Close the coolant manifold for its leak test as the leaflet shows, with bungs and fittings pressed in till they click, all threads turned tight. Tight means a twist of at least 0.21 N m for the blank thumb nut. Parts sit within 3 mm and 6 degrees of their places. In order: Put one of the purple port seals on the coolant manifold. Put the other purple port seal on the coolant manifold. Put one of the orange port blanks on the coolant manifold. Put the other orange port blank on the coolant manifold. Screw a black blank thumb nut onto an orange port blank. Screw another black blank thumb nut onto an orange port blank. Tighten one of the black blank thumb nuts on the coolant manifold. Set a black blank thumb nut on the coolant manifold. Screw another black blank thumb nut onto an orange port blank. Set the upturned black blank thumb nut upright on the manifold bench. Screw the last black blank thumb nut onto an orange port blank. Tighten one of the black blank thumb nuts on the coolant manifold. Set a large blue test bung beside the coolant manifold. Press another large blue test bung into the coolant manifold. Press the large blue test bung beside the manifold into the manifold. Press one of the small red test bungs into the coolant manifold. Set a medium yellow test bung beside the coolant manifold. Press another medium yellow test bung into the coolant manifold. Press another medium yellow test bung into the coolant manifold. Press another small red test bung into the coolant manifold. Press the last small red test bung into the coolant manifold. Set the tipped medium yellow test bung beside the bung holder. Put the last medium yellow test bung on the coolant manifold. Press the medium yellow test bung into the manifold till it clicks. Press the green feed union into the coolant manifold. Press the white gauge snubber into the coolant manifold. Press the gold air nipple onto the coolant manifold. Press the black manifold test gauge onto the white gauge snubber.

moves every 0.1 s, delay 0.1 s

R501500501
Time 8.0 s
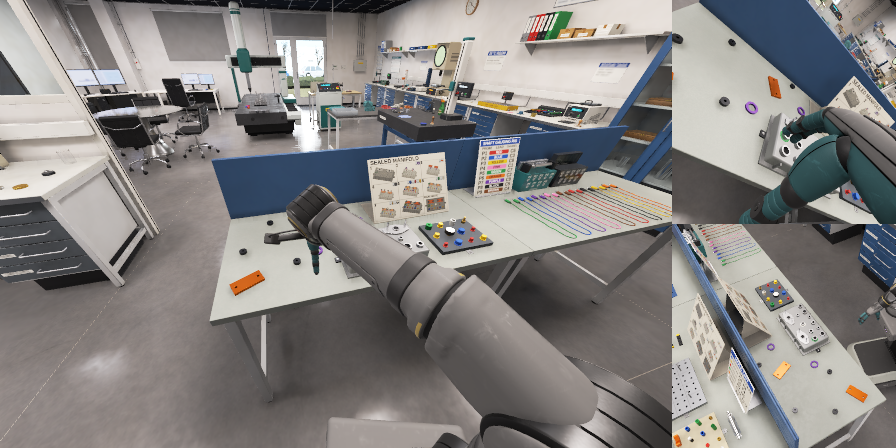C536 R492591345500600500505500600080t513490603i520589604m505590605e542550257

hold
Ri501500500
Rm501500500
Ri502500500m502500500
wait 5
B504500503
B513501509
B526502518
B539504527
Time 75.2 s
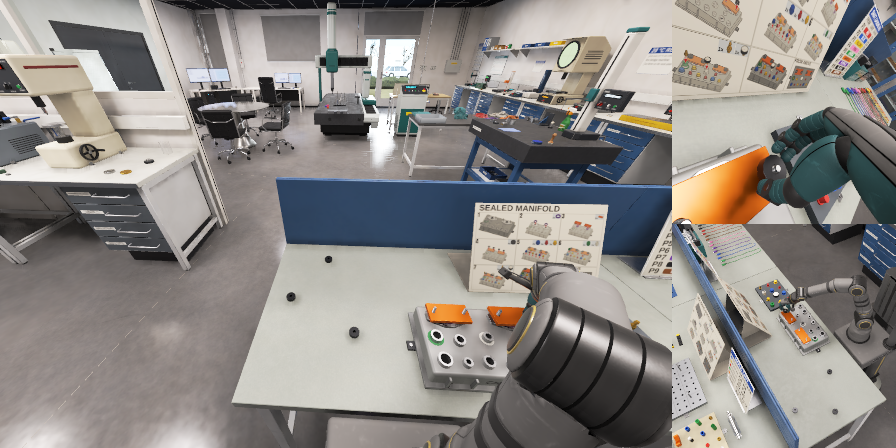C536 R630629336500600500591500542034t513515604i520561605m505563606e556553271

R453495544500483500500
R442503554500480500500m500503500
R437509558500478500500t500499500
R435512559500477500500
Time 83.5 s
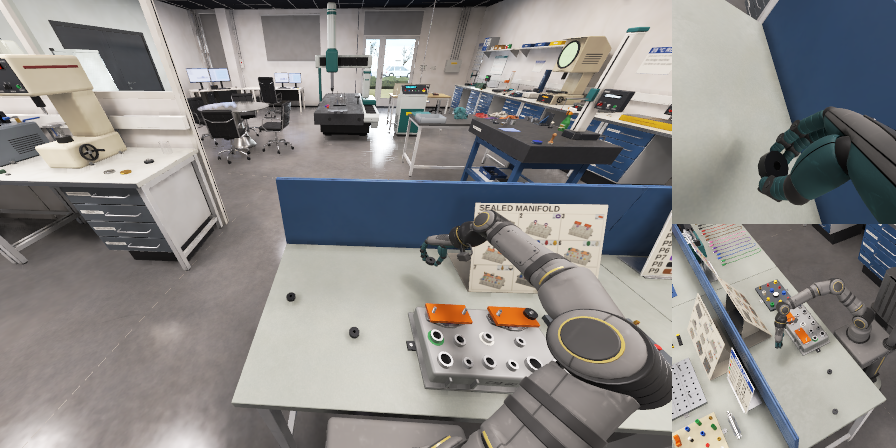C536 R577627377501600500436500577022t513520605i521555605m505555606e586573282

Rt501509498i499495499 B487497500
Rm500497499 B472494500
B457490500
Rt501508498 B449488500
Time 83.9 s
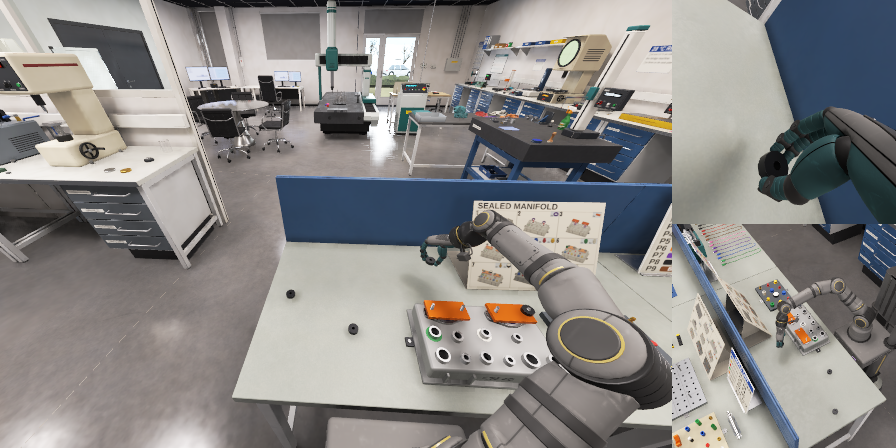C536 R578627377501600500436501577022t513520605i521556606m505555606e586573280

B447488499
B452489499
Rt502509498 B463491500
Rt502511498i499494499m500496499 B479495500
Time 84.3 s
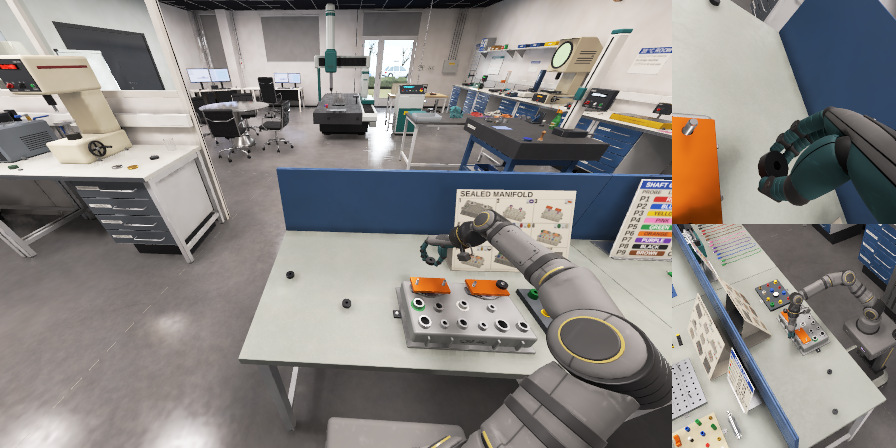C536 R577627377501600500436500577022t513520605i521555606m505555606e586573282

Ri499493498
hold
Rt501510498
Rt501509498i498494498
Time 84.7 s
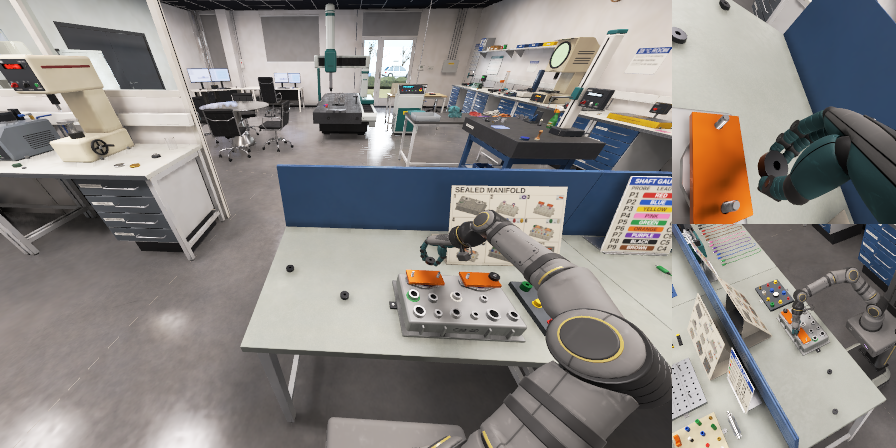C536 R577627377501600500436500577022t513520605i521555606m506555606e586573282

Ri498495499m500497499
Rt501508499
Rt501508498i499495499
hold
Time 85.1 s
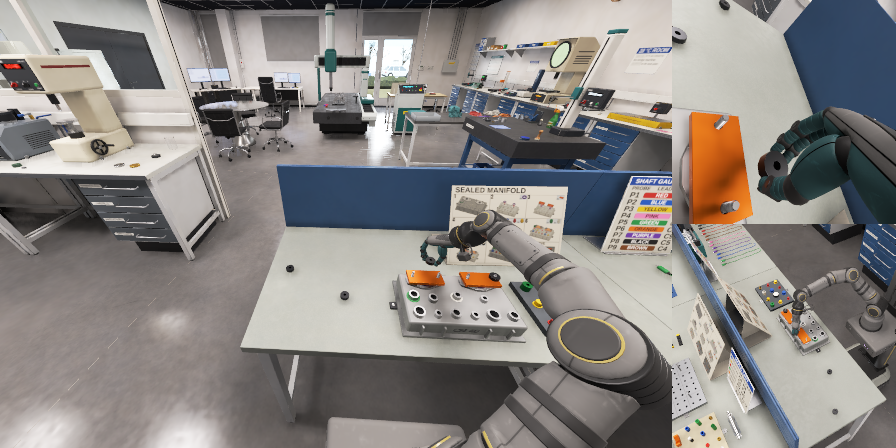C536 R577627377501600500436500577022t513520605i520556606m506555606e586573282

hold
R509497504500499500500
R520494507500498500500t501510498i499494498
R540491508500496500500t501511498i499493498m500496498
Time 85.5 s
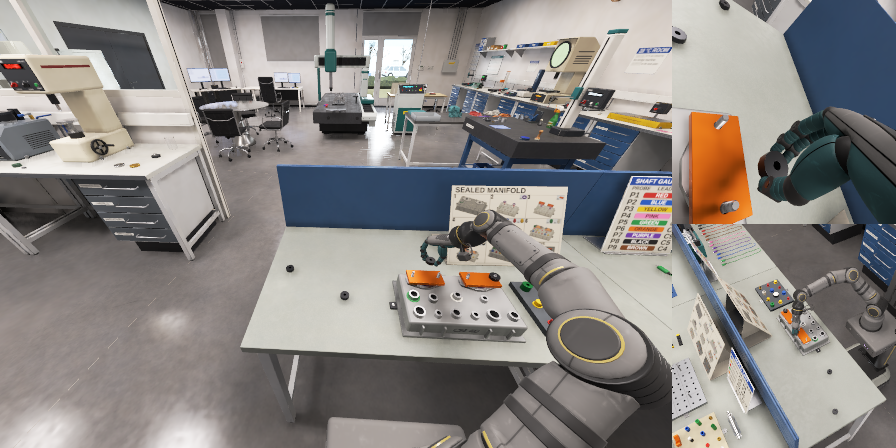C536 R578627377501600500436500577022t513520604i520556606m506555606e586573282

R555490504500494500500t501512497
R563496487500492500500t501513497i499493498m500495498
R559503471500491500500t501515497i499492498
R545508463500493500500t502516496i499491498m499494498
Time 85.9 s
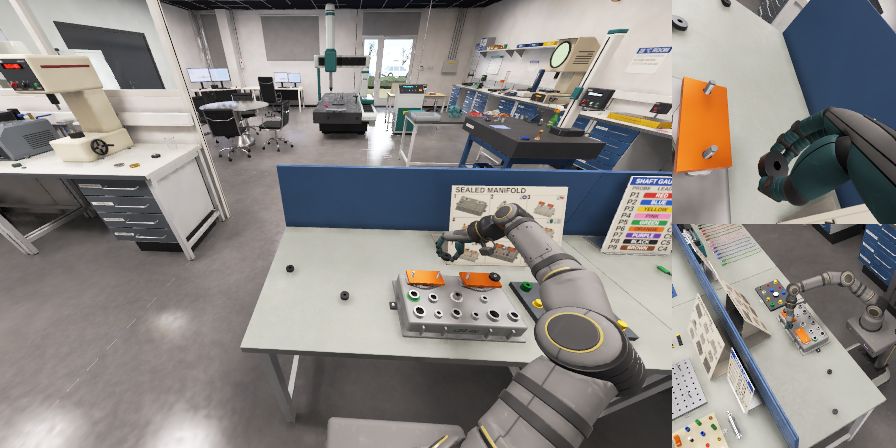C536 R595624377500600500431500572022t513520604i520555605m506554605e590581286

R530508467500495500500m499493498
R515506478t502515496
Rt501509498i499494498m500497499
Rt501507498i499495498
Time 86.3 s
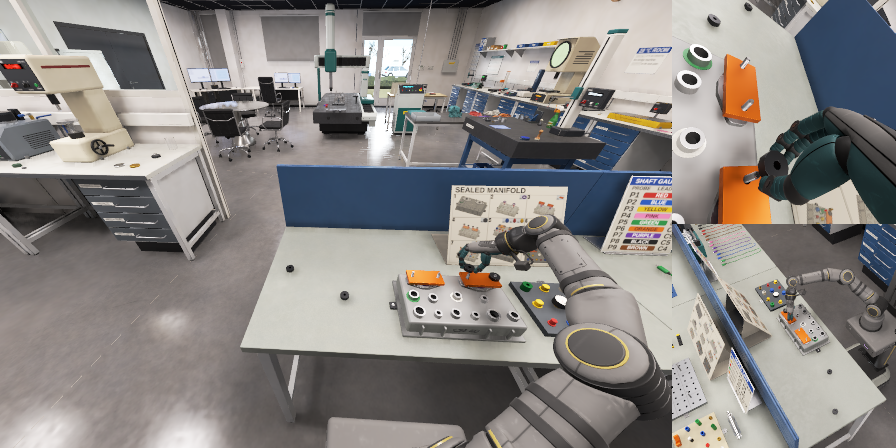C536 R605627368500600501427500568021t513521605i521555606m505554606e593582281

Rt501506499m500498499
hold
Rt502511498i499494499m500497499
R500501501t502513497m500496498
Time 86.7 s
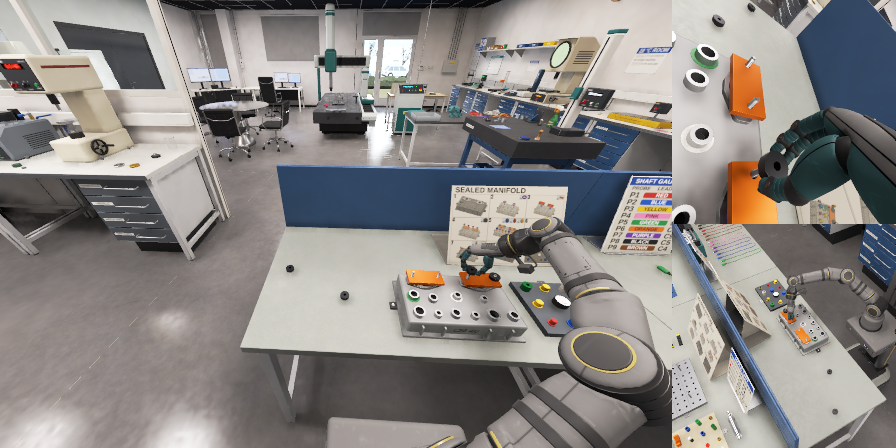C536 R605627367500600500427500568022t513519605i521555605m505554605e593581280

R499503502i499493498
R499505502
R499506501t501510498m500496499
R499507500
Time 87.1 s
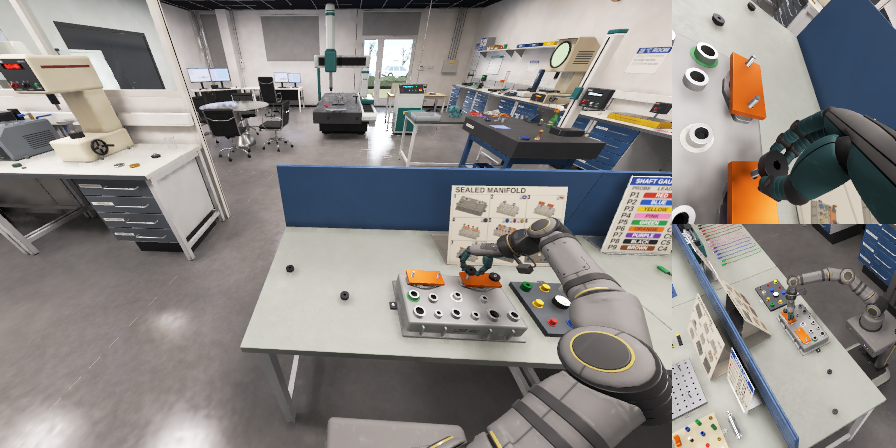C536 R605628367500600500427500568021t513520605i521555605m505554605e593582281

R500509500t501511497
R500510500
R500509501t501511498
R500506500
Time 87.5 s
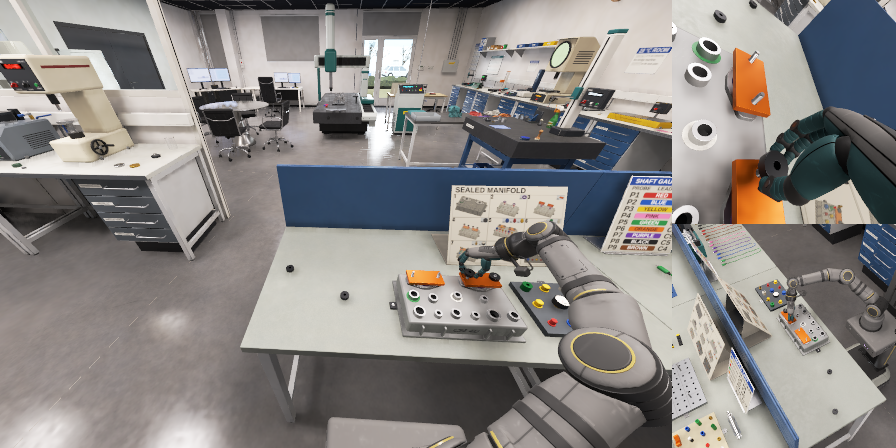C536 R605631367500600500427500568022t513520604i521555605m505554605e594582280

Rt501512497
R500501501500504500500t501512497
R500501501500511500500t501510498m500497499
R500501501500525500500i498494499m500498499
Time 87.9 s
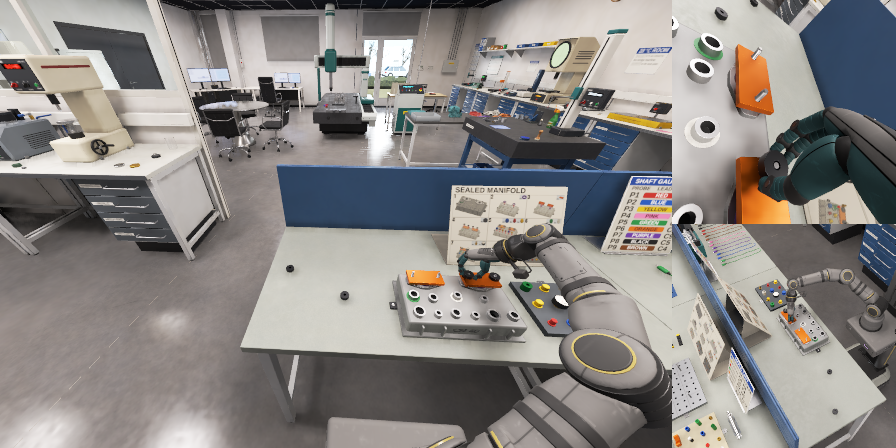C536 R605632367500600500427500569021t513520605i521555605m505554605e594582280

R500500501500541500500t502512497m500497499
R500500500500553500500t502511498m500498500
R500501500500560500500
R500502500500562500500t502510498
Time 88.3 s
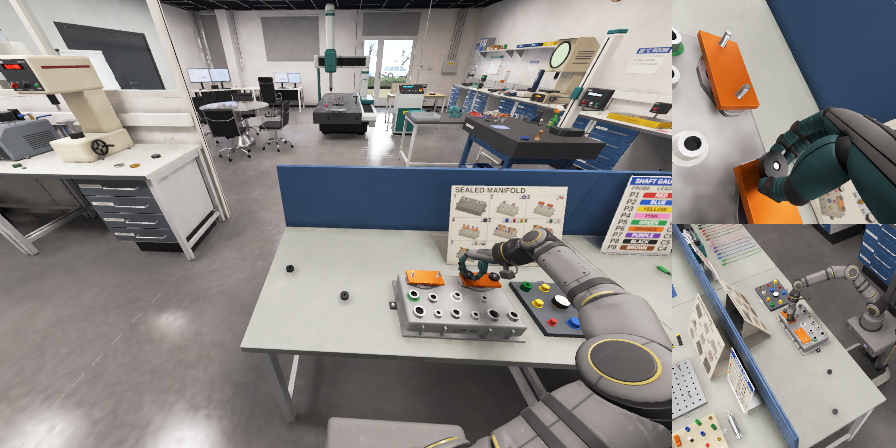C536 R605632368501600499464501593022t512520605i520555606m505554606e587569272

R500502500500563500500i499495498
R501501500501559500500t503509498
R501500500501552500500
R500499500502538499500t504512498m500497499
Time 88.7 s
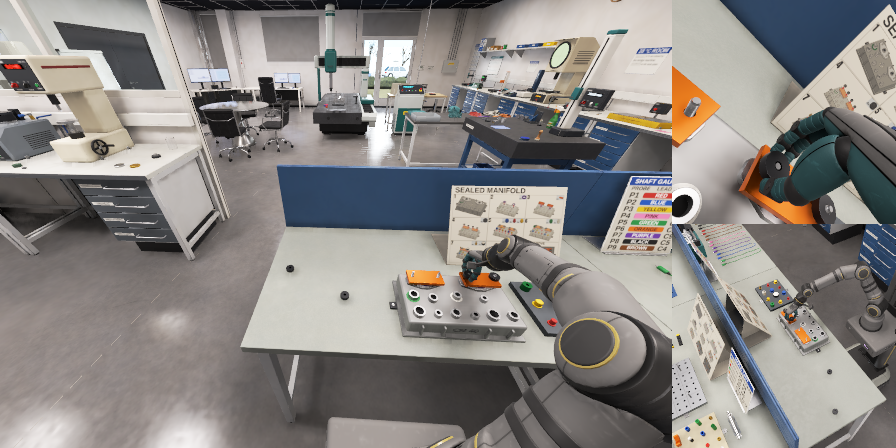C536 R605632367500600499523501597021t511520604i520554605m505554606e573560274

R500499500501523499500t504516496i499492498m500495497
Rt504518495i499491498m500494497
R500500501
Rt504516496
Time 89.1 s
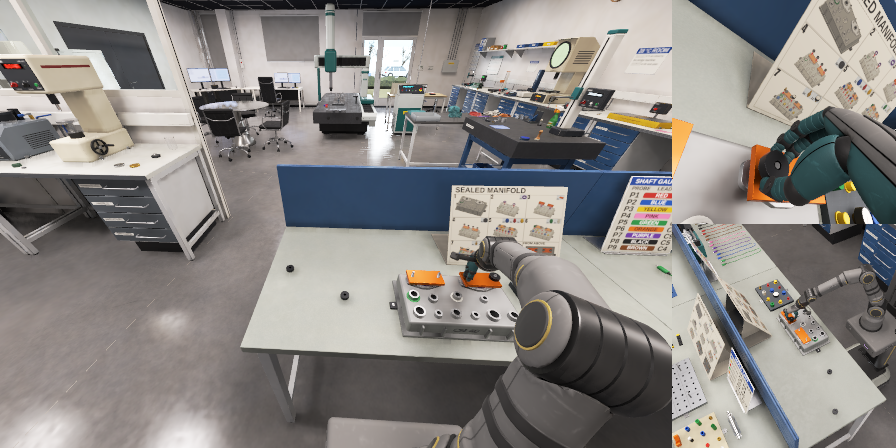C536 R606632367500600500554500584021t512521604i520555605m505554605e563557277

Rt504515496m500495498
Rt503511498i499494498m500496499
R500500502t501504499i500498499m500499499
R500500504500499500500t500499500i500501500m500501500
R499500509500497500500i500502500m500501500
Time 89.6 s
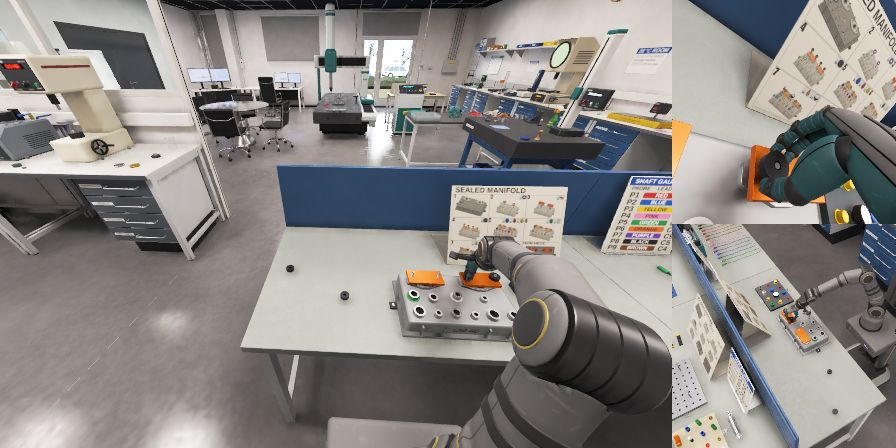C536 R606632367500600500555500584023t511519604i521555605m505554605e563557277

R496500515500494500500t500499500i500502500m500502500
R496500518500492500500t501500500i500503500m500503500
R497500520500491500500t503500500i500506500m500506500
R502500520500491500500t504504499
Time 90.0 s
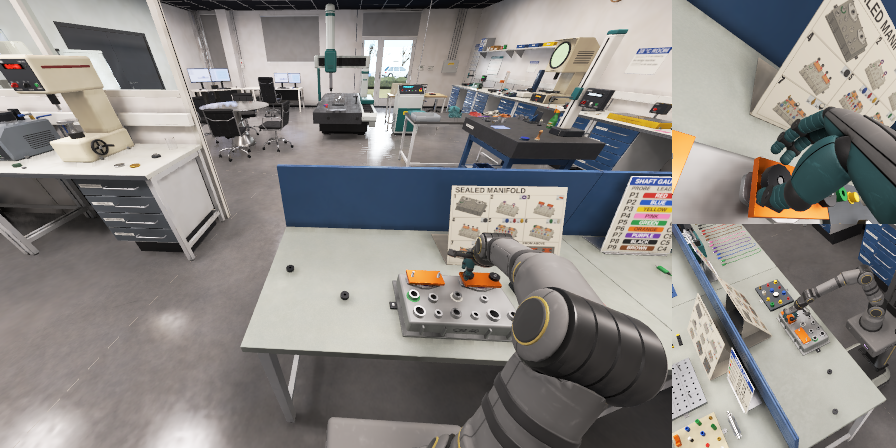C536 R604632372500600500548500588036t510509605i521559605m505558605e566558280

R507500518500491500500t503507499i500503500m500504500e519512508
R513500513500491500500t501509499e521513505
R517500507500491500500t499509499e522512501
R519500499500491500500t497508500
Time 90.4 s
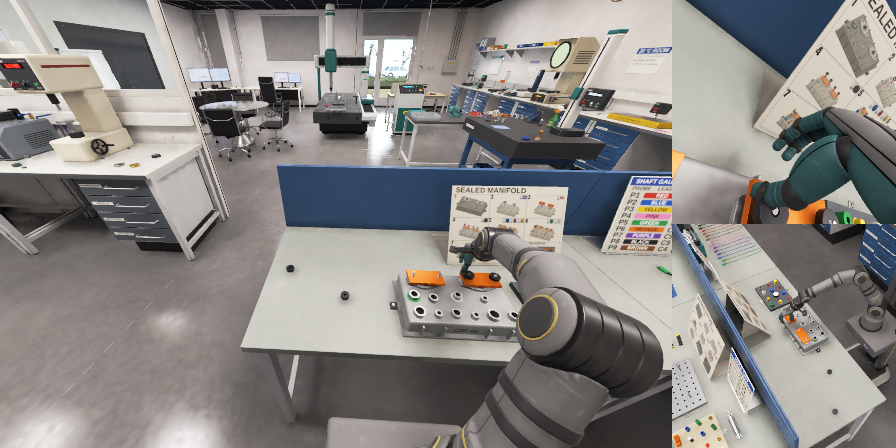C536 R606632376500600500541500591035t517514604i521562605m505562605e570561281

R518501491500491500500t495505500
R512501485500491500500t494501500
R505501482500490500500t493497500i499500500
R496501482500490500500t494493501
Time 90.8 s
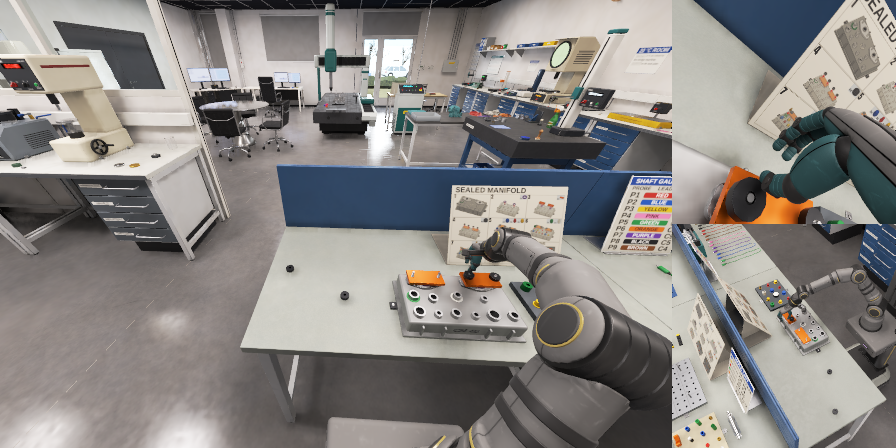C536 R610632374500600500532500595024t514525603i521562605m505562605e575563280

R490501485500490500500t496490501
R486501489500491500500t499488502
R483501494499491500500t502489502
R482501499499491500500t505491501
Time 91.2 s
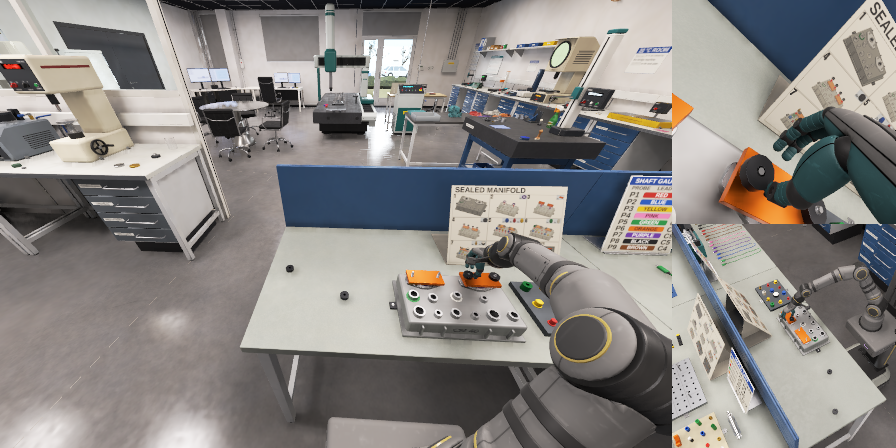C536 R608632370501600500522500598031t506518604i520562605m505562605e576562275

R482501504499491501500t507495501
R485501509500491501500t508498500
R487500513500491501500t508502500
R493500517500491500500t507505500
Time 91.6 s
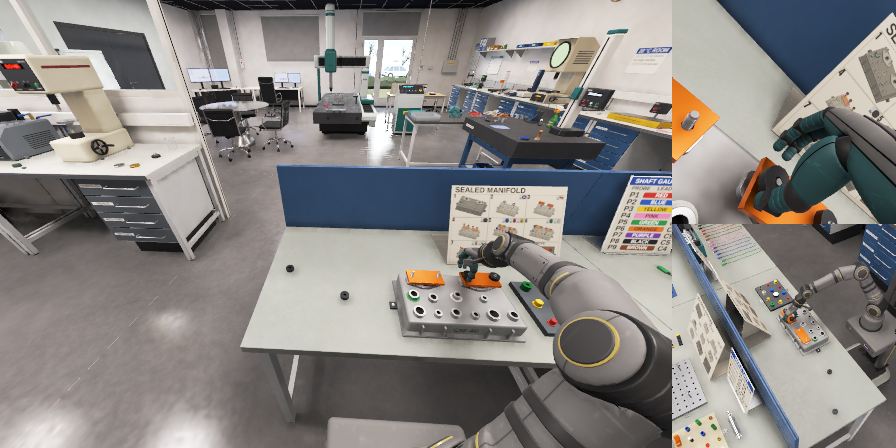C536 R603632371500600500512500599042t511507605i520562605m505562605e576562274

R498500518500491500500t505508500
R506500517500491500500t502509500
R512501512500491500500t499508500
R517500506500491500500t497507500
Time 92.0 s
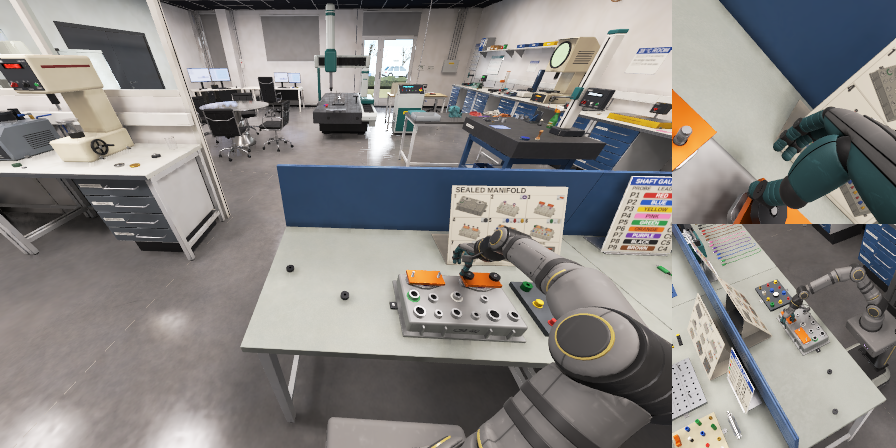C536 R602632376500600499502501600037t519512605i520562605m505562605e580565278

R519501498500491500500t494506499
R517501490500491500500t493502499
R512501484500490500500t492498500
R504501482500490500500t493493501
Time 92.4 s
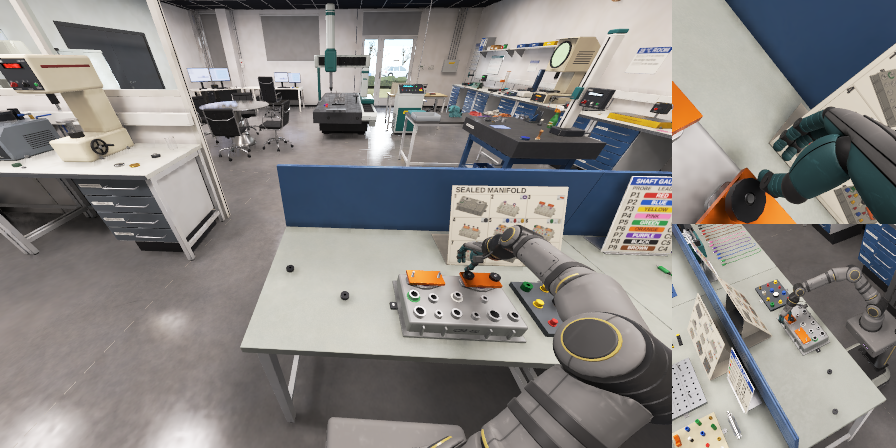C536 R607632376500600499493501600024t516525603i520562605m505562605e585570278

R497501482500490500500t495490501
R490501485500491500500t498488502
R486501488500491500500t501489501
R484500492500491500500t504491501
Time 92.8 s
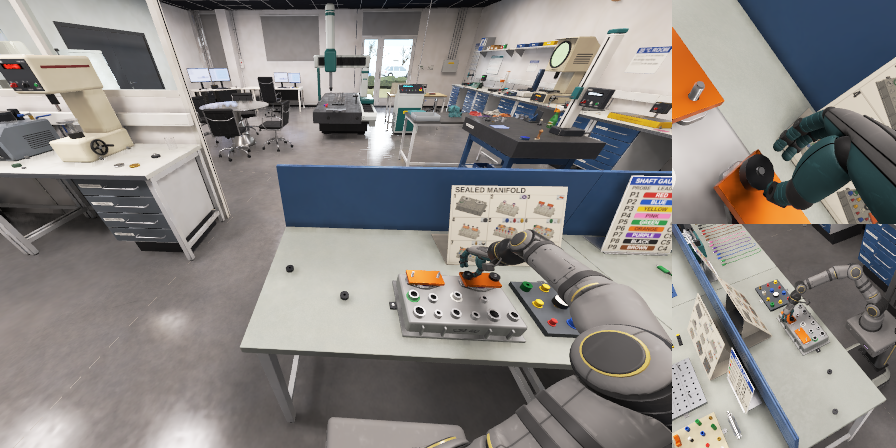C536 R607632371501600500482500598032t506517604i520562605m505562605e586570274

R482500496500491500500t506495501
R482500502500491500500t508499501
R483500507500491501500t508502501
R486500512500491501500t507505500
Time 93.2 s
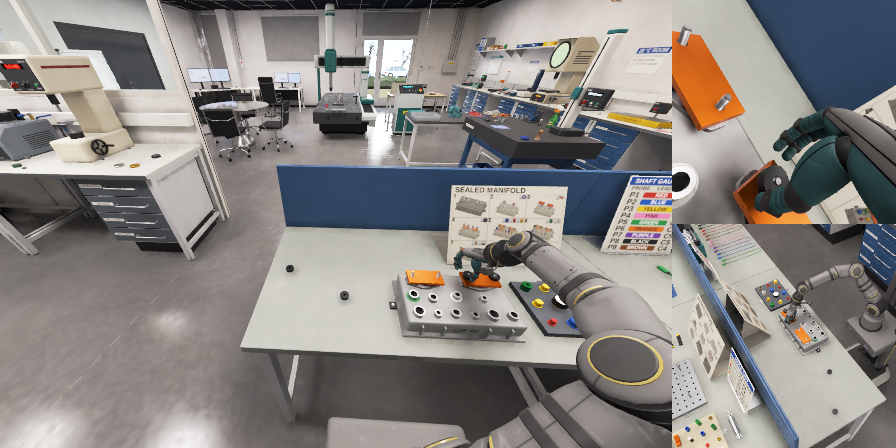C536 R601632370501600500471500596042t511507605i520562605m505562605e587570273

R491500516500491500500t505508500
R498501518500491500500t502510500
R506501517500491500500t499511499
R513501512500491500500t496510499
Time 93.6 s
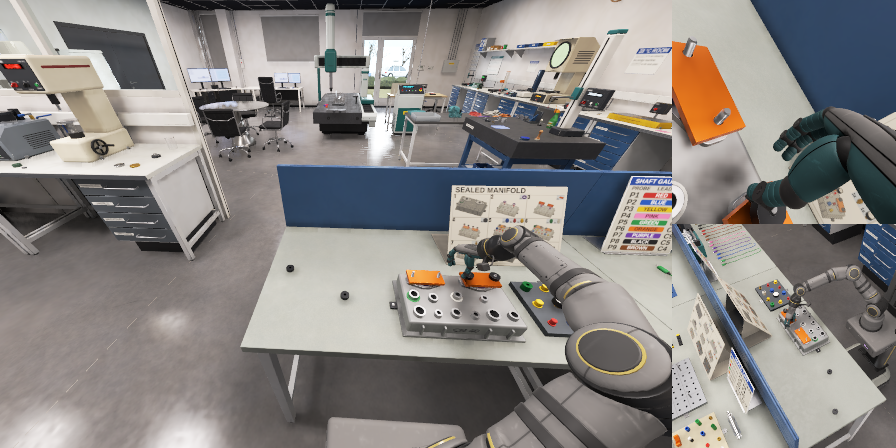C536 R599632374500600500463500593038t520511605i520562605m505562605e588572277

R518501506500491500500t494507499
R518501497500491500500t493502500
R516501490500490500500t492498500
R510501485500490500500t493495501
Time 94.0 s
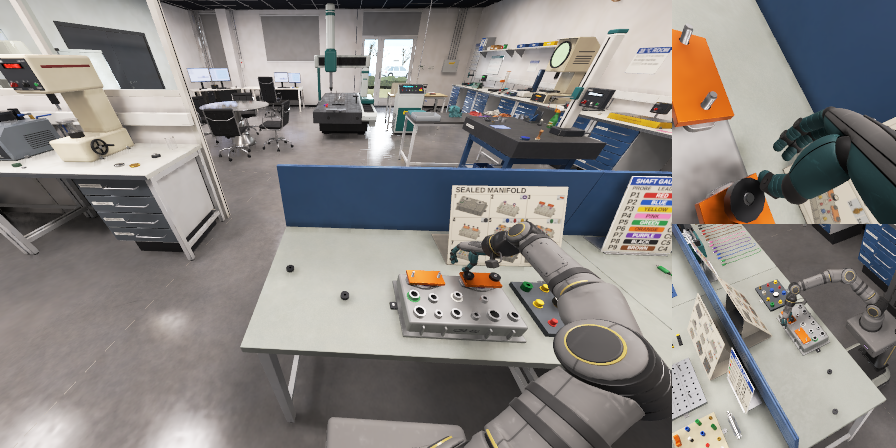C536 R604632376500600500454500589025t516524603i520562605m505562605e591578281

R505501482500491500500t495492501
R498501482500491500500t498489502
R493501483500491500500t501489502
R488500486499491500500t504490501
